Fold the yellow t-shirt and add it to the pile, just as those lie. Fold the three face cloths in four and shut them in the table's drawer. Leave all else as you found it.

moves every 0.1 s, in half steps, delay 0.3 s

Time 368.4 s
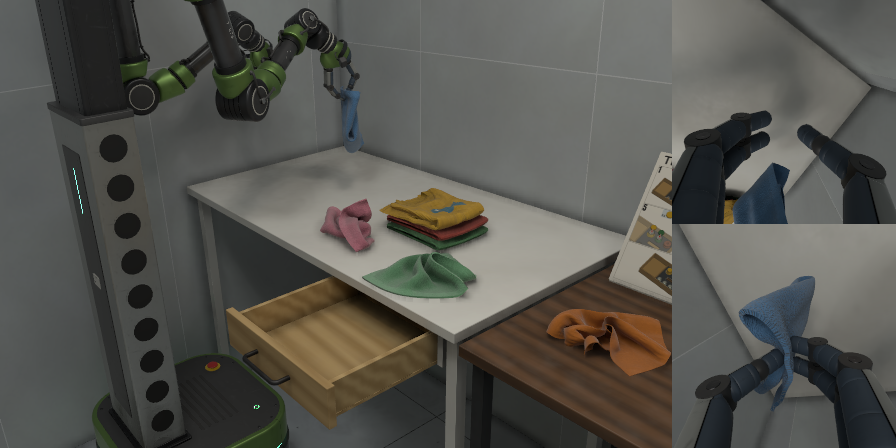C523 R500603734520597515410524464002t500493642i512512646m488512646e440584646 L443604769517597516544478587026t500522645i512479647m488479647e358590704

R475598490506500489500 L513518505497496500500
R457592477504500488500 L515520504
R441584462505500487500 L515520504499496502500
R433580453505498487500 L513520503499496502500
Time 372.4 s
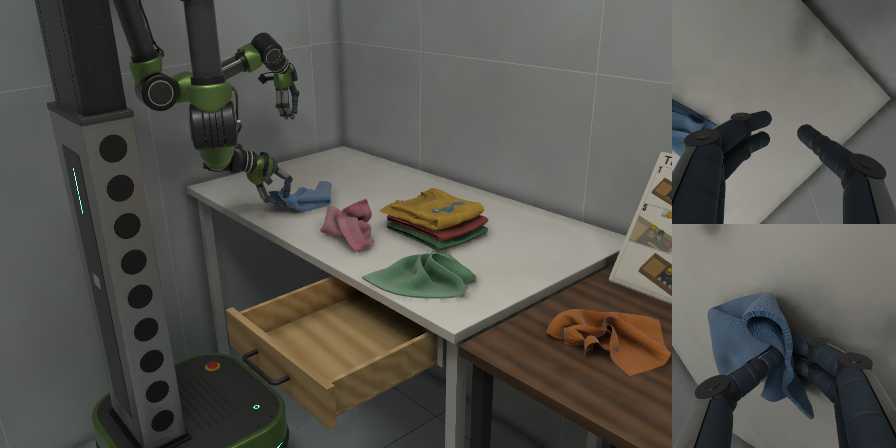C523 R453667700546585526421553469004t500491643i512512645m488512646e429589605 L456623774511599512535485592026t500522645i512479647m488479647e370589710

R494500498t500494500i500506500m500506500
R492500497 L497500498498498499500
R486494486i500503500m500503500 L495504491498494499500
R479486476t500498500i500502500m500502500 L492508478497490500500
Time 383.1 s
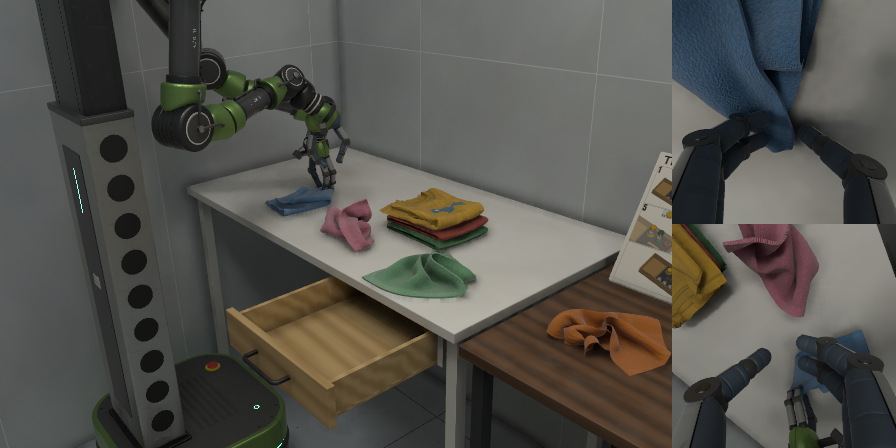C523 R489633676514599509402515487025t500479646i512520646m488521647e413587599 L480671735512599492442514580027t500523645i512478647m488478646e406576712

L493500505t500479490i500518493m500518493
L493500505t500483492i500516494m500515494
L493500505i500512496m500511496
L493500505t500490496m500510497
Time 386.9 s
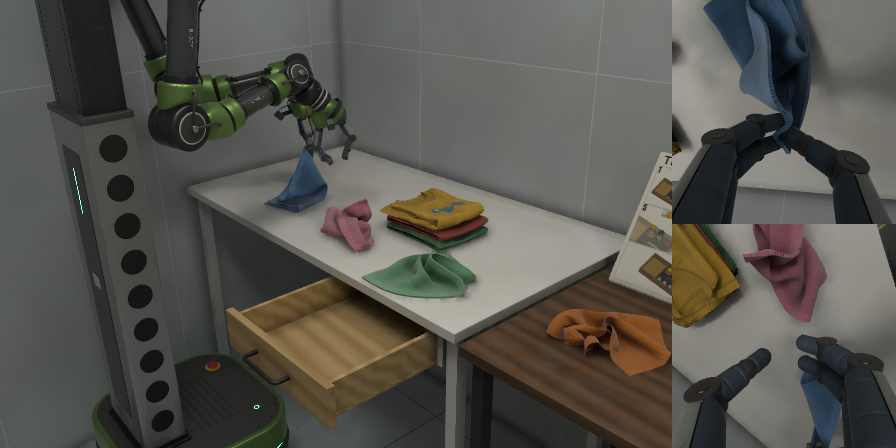C523 R493630672513599510403515483025t500479646i512520646m488521647e411587600 L472638736522597493462515591000t500505641i512493644m488494644e382586708

R507490491500496500500 L475424480513524493500
R507492491 L472424478513524493500
R507490491 L470424477513524493500
R507492491500498500500 L469428478513522493500
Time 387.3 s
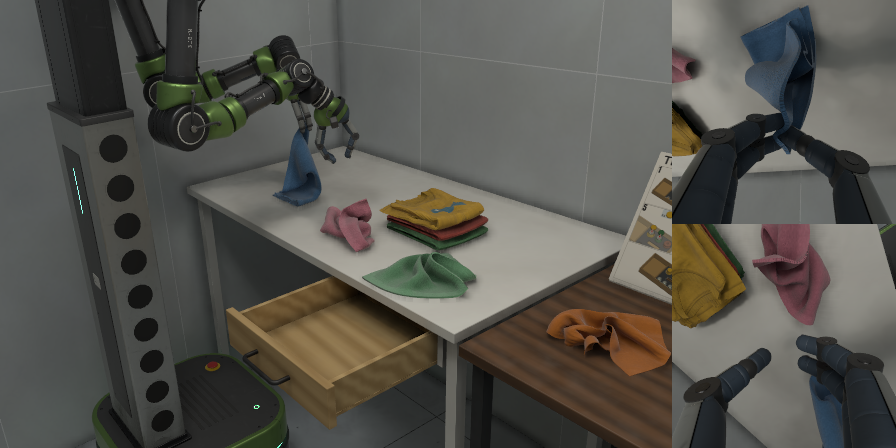C523 R495628671513599510403515481025t500479646i512520646m488521647e411587601 L469624733526596496477510597000t500505641i512494644m488494644e375588706

R509492492501496498500 L470434479512522494500
R508492493 L473442479511520493500m500513494
R505492494 L476450481509518495500
R504494495500498500500 L480458484508514496500
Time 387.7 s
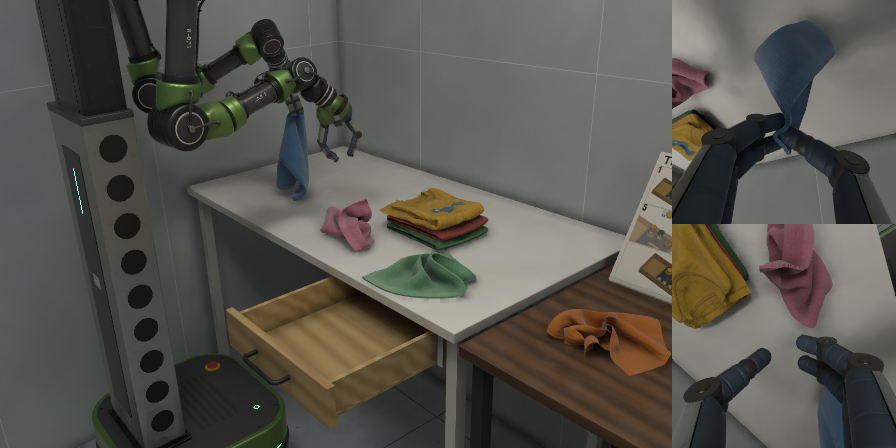C523 R497627669513599510403515480025t500479646i512520646m488521647e410587601 L464610729530595500492503600000t500505641i512494644m488494644e369589704

R501496496 L481468488505510497500
R502498497 L487478490504506498500
R500498497
L497494498500502500500
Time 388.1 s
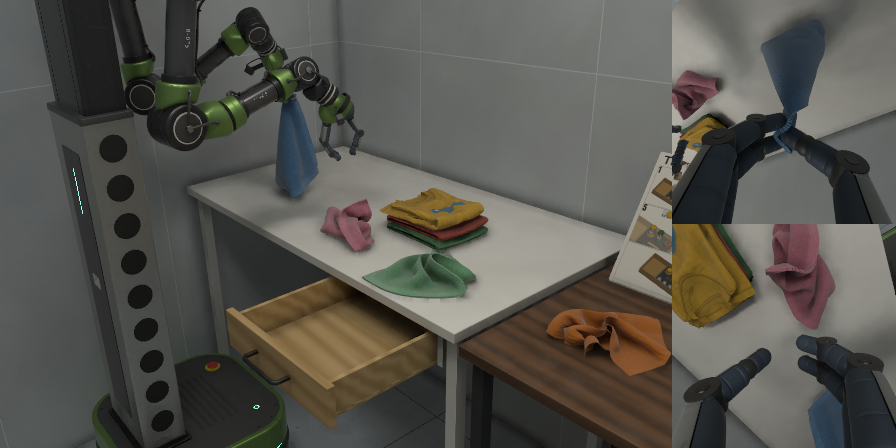C523 R498626668513599511404515478025t500479646i512520646m488521647e410587602 L460600726534594503503496600000t500505641i512494644m488494644e365589704

hold
hold
hold
R498496499
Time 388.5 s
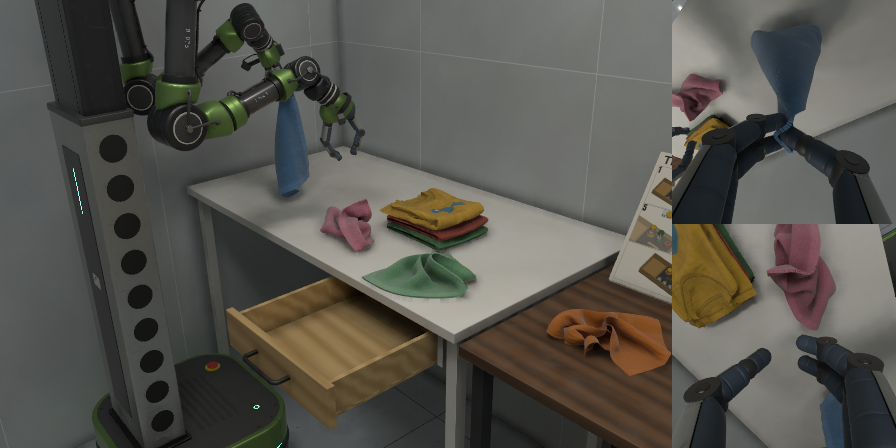C523 R499625668513599510404515478025t500479646i512520646m488521647e410587602 L458598725534594503506495600000t500505641i512494644m488494644e363590703

R498488499e502490501 L498488499e500490500
R498472499e502472501 L498472499e500472500
R497454500e502456501 L498452499e500456500
R497440500e502450501 L496440499e503448500
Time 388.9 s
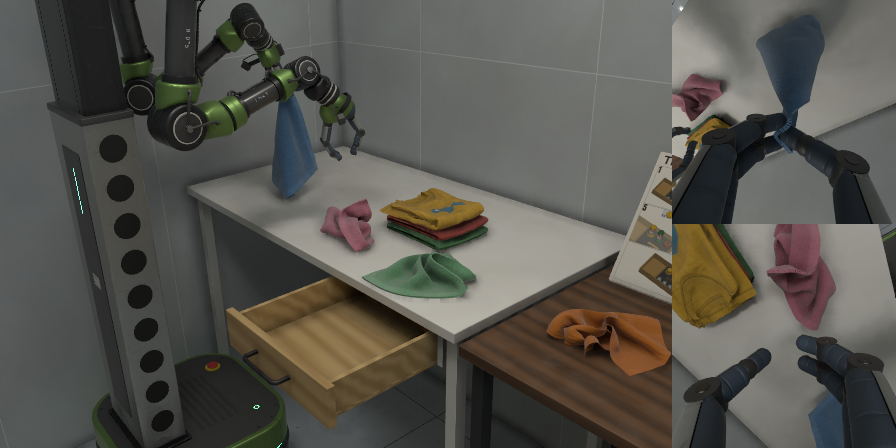C523 R499625668513599510404515478025t500479646i512520646m488521647e410587602 L458598725534594503506495600000t500505641i512494644m488494644e363590703

R496436499e502450501 L496436499e506448499
R498442499e502450501 L497444500e503450500
R498448499e502450501 L498448499e500450500
R498456499e500450500 L498456499e496450499
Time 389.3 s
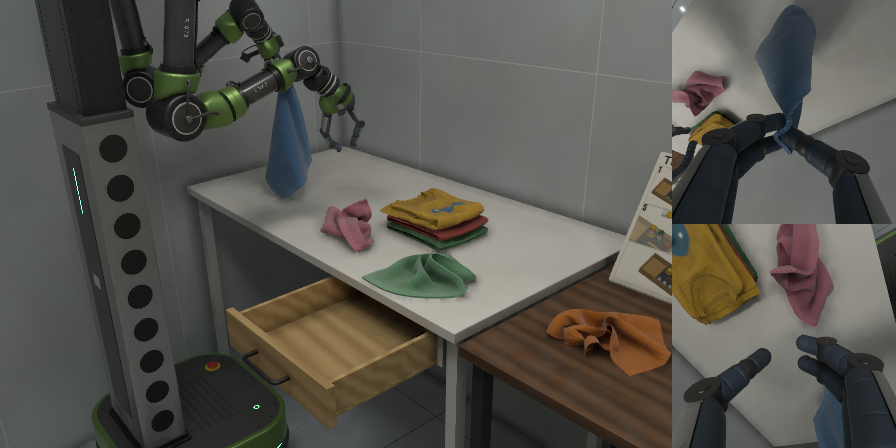C523 R499618668513599510404515478025t500479646i512520646m488521647e410581602 L458590725534594503506495600000t500505641i512494644m488494644e364583703

R498468499e498456499 L498468499e493458499
hold
L496496499
hold
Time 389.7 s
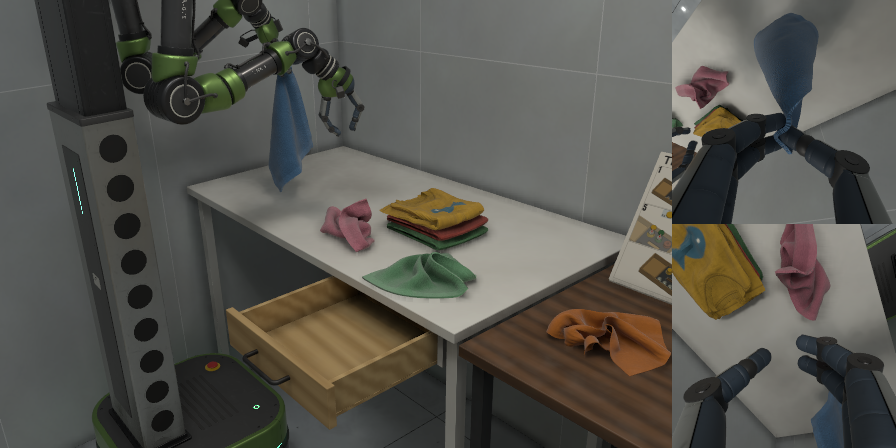C523 R499608668513599510404515478025t500479646i512520646m488521647e410572602 L458581725534594503506495600000t500505641i512494644m488494644e364574703

R497498500
L498498499
hold
hold
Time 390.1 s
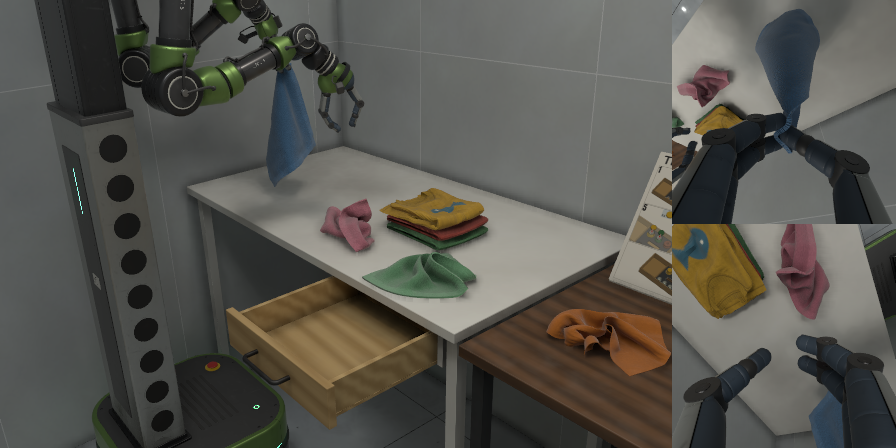C523 R499607668513599510404515478025t500479646i512520646m488521647e410568602 L458579725534594503506495600000t500505641i512494644m488494644e363571703

hold
hold
hold
hold
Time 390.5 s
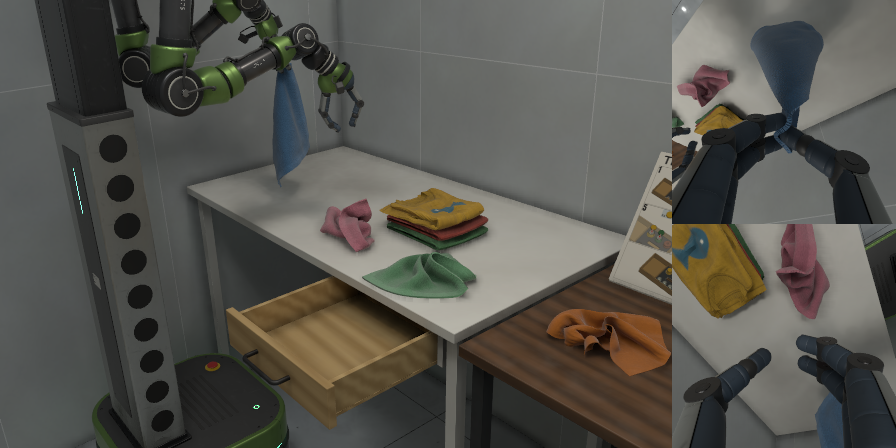C523 R499607668513599510404515478025t500479646i512520646m488521647e410568602 L458579725534594503506495600000t500505641i512494644m488494644e363571703

hold
hold
hold
hold
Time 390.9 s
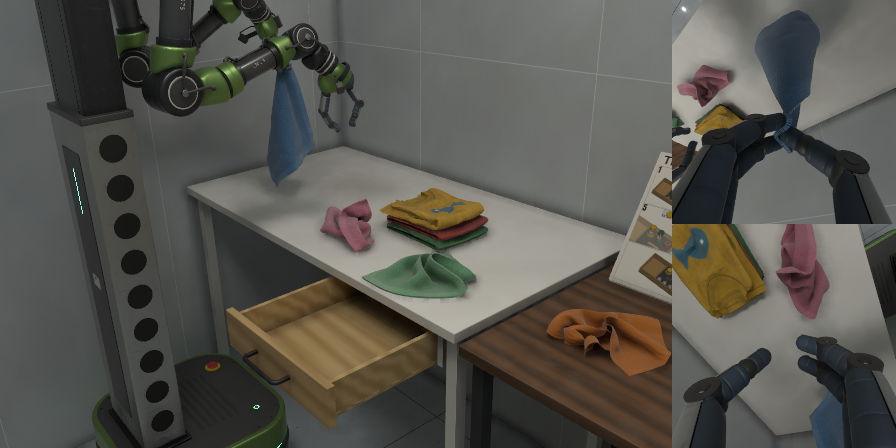C523 R499607668513599510404515478025t500479646i512520646m488521647e410568602 L458579725534594503506495600000t500505641i512494644m488494644e363571703

hold
hold
hold
hold
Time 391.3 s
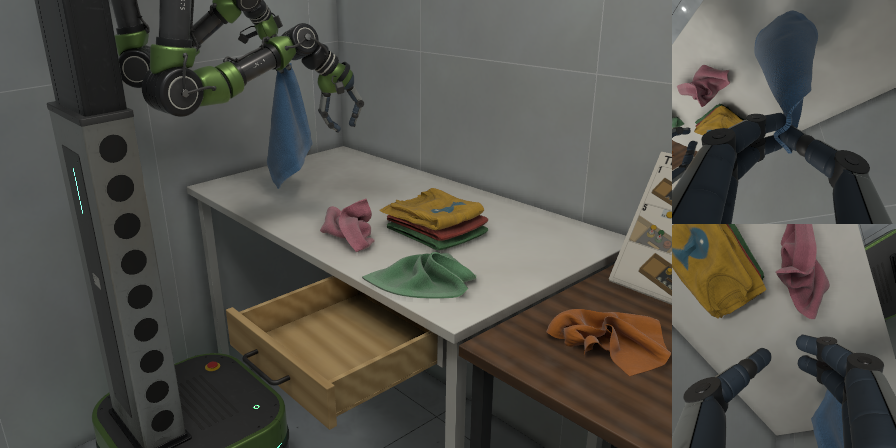C523 R499607668513599510404515478025t500479646i512520646m488521647e410568602 L458579725534594503506495600000t500505641i512494644m488494644e363571703

hold
hold
hold
hold
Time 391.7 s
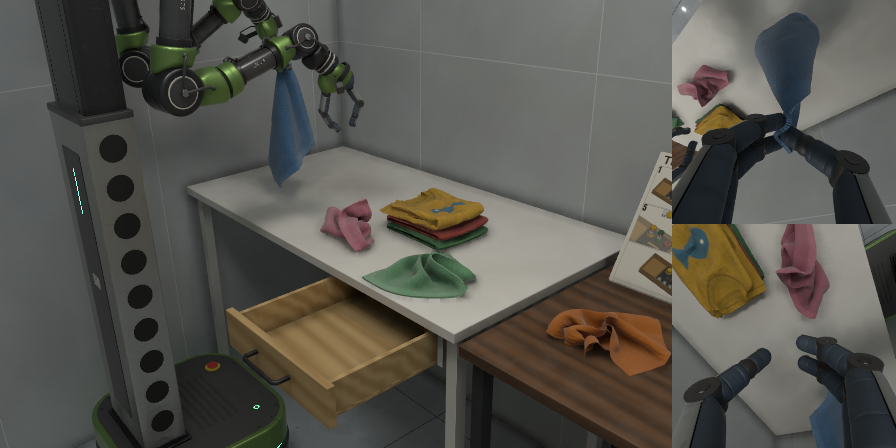C523 R499607668513599510404515478025t500479646i512520646m488521647e410568602 L458579725534594503506495600000t500505641i512494644m488494644e363571703

hold
hold
hold
hold
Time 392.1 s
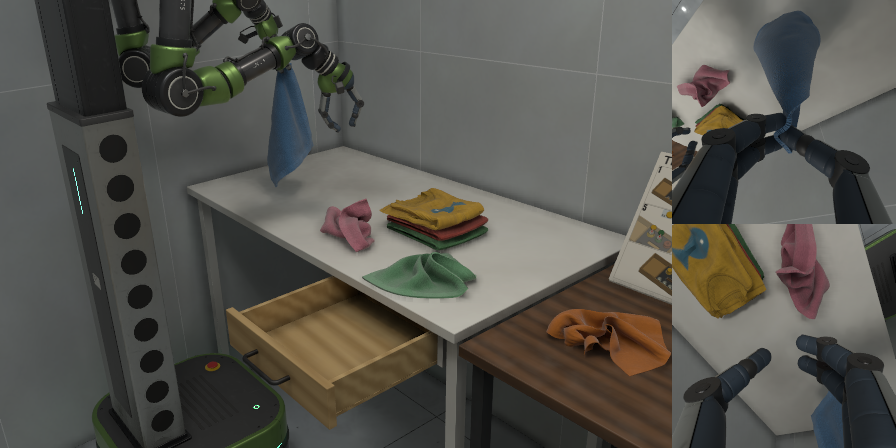C523 R499607668513599510404515478025t500479646i512520646m488521647e410568602 L458579725534594503506495600000t500505641i512494644m488494644e363571703

hold
hold
hold
hold
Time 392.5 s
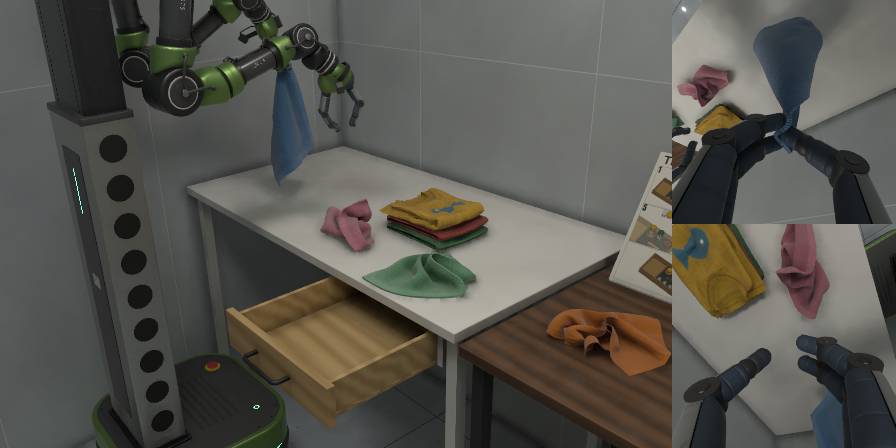C523 R499607668513599510404515478025t500479646i512520646m488521647e410568602 L458579725534594503506495600000t500505641i512494644m488494644e363571703

hold
hold
hold
hold
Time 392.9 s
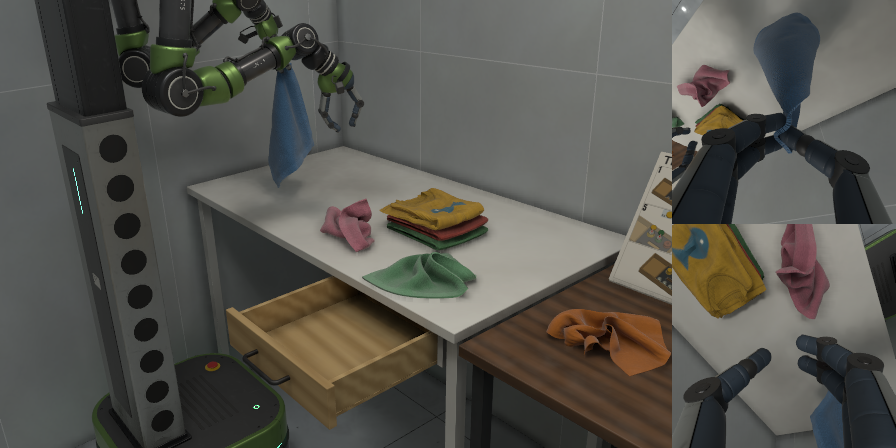C523 R499607668513599510404515478025t500479646i512520646m488521647e410568602 L458579725534594503506495600000t500505641i512494644m488494644e363571703

hold
hold
hold
hold
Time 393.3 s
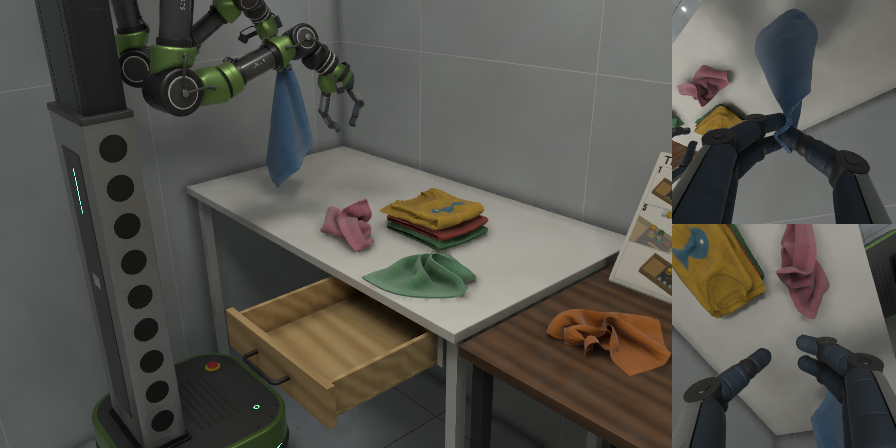C523 R499607668513599510404515478025t500479646i512520646m488521647e410568602 L458579725534594503506495600000t500505641i512494644m488494644e363571703

hold
hold
hold
hold
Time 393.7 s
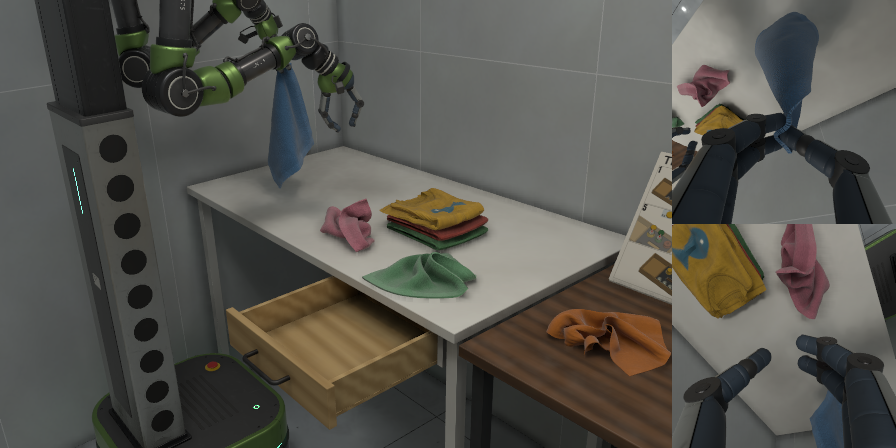C523 R499607668513599510404515478025t500479646i512520646m488521647e410568602 L458579725534594503506495600000t500505641i512494644m488494644e363571703

hold
hold
hold
hold
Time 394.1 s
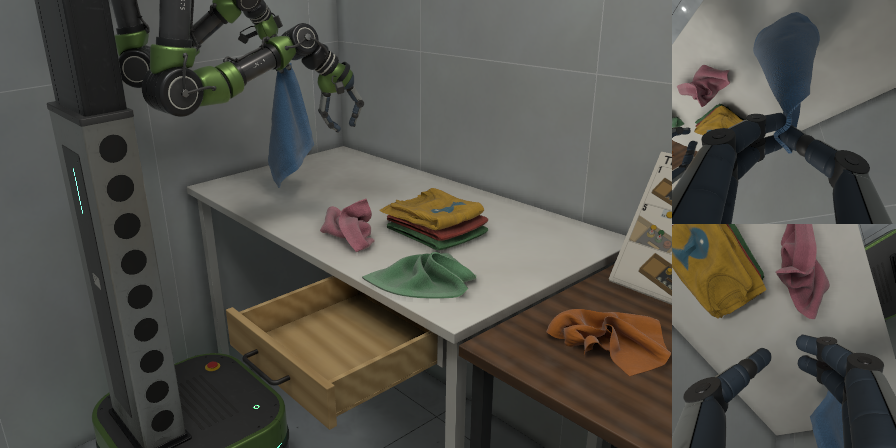C523 R499607668513599510404515478025t500479646i512520646m488521647e410568602 L458579725534594503506495600000t500505641i512494644m488494644e363571703

hold
hold
hold
hold
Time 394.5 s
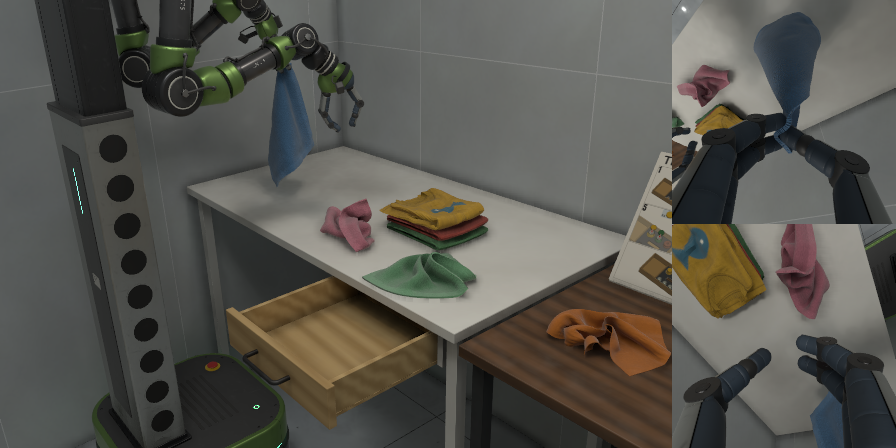C523 R499607668513599510404515478025t500479646i512520646m488521647e410568602 L458579725534594503506495600000t500505641i512494644m488494644e363571703

hold
hold
R496504502502498501500t500499500i500501500m500501500
R494512508503498502500t500496500i500504500m500503500
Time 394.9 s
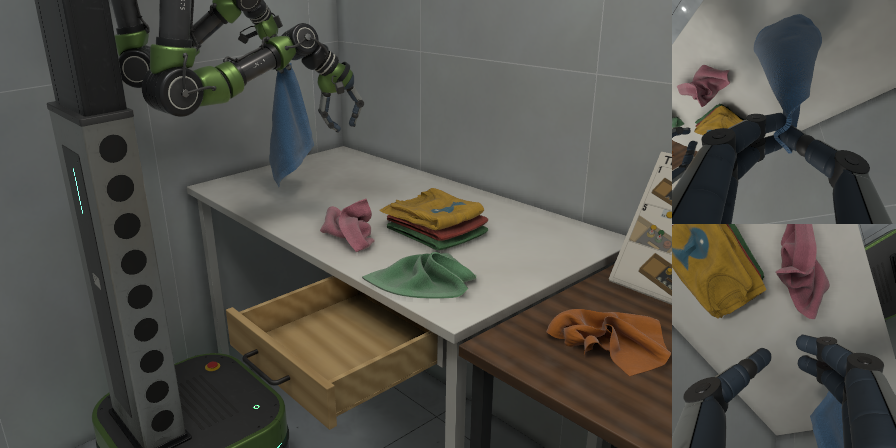C523 R499607668513599510404515478025t500479646i512520646m488521647e410568602 L458579725534594503506495600000t500505641i512494644m488494644e363571703

R489520514508496503500
R487526520512494504500m500503500
R484532523513492505500t500496500i500504500m500505500
R483538528515492507500m500504500
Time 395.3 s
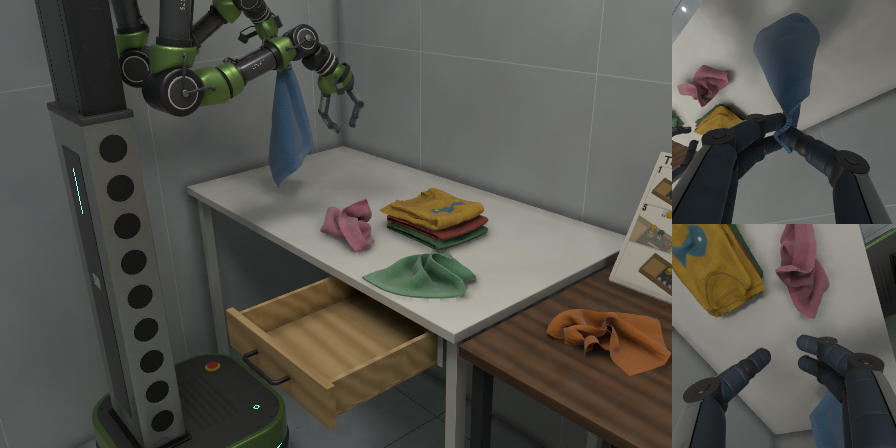C523 R498608668512599511404515477027t500477646i512521646m488521647e410568602 L458579725534594503506495600000t500505641i512494644m488494644e363571703

R482540529515490507500t500494500i500506500m500506500
R482540529515490507500t500497500i500503500m500503500
R482538529515490507500t500494500i500506500m500506500
R482538529515490507500t500497500i500503500m500503500
